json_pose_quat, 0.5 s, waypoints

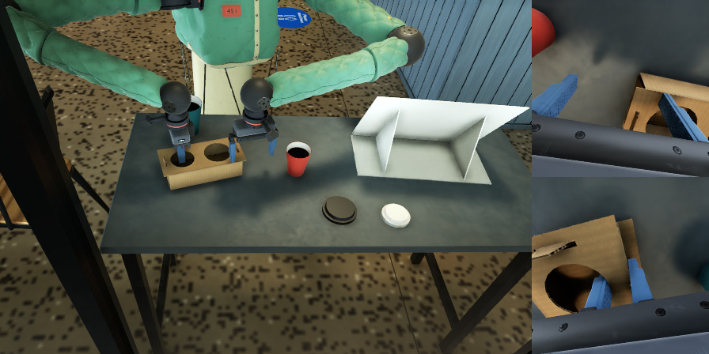R 601 -338 883, 0 0 -100, -100 1 0, 22. L 690 -142 918, 0 -3 -100, 0 -100 3, 109. Base. Camera 1547 -464 1765, -64 28 -72, 34 94 6
{"right": {"position": [0.601, -0.338, 0.883], "rotation": [0.001, 0.704, -0.710, 0.001], "gripper": 0.022}, "left": {"position": [0.690, -0.142, 0.918], "rotation": [0.013, 1.000, 0.000, 0.001], "gripper": 0.109}, "base": [0.000, 0.000, 0.000]}

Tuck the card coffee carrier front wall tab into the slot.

{"right": {"position": [0.603, -0.336, 0.880], "rotation": [-0.022, 0.707, -0.707, 0.024], "gripper": 0.014}, "left": {"position": [0.688, -0.142, 0.912], "rotation": [0.001, 1.000, -0.001, 0.002], "gripper": 0.110}}
